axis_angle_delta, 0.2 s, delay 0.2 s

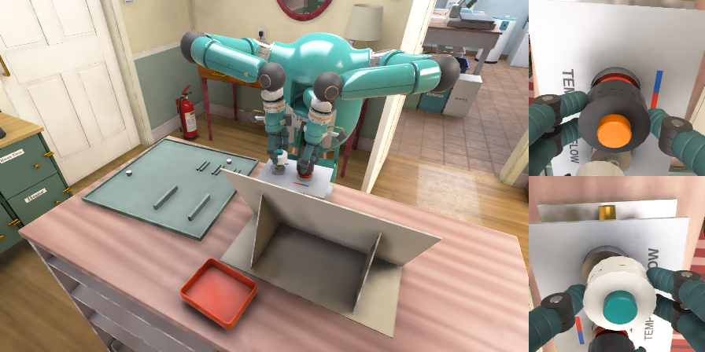R 471 -51 986, 1 11 -99, -100 8 0, 42, tips 0 -29 144, 12 29 146, -12 30 146. L 490 39 983, 0 -13 -99, 100 -8 1, 42, tips 0 29 145, 12 -29 146, -12 -30 147. Base. Camera 1198 101 1460, -77 -21 -60, -27 96 1

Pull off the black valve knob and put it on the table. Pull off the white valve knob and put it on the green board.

right position: -0.1 0.0 -0.5; rotation: -0.37 0.91 0.16 0.5; gripper: 2.7; thumb: 0.0 3.2 -1.4; index: 0.0 -2.7 -0.9; middle: 0.0 -2.8 -0.9
left position: 0.1 0.0 1.5; rotation: -0.14 0.93 -0.33 0.1; gripper: 2.7; thumb: 0.0 -3.3 -1.4; index: 0.0 2.7 -0.8; middle: 0.0 2.8 -0.9
base: 0.0 0.0 0.0
